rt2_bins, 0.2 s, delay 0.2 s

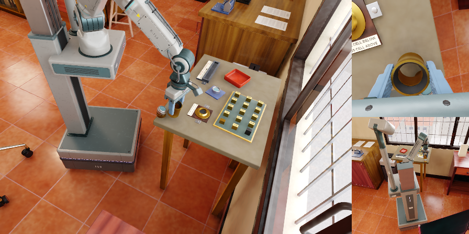R 471 -357 860, -1 -1 -100, -60 -80 2, 49. Base. Camera 423 -1013 1516, 5 68 -73, 100 2 9

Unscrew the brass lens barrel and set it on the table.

0 128 128 128 128 128 128 165 128 128 128
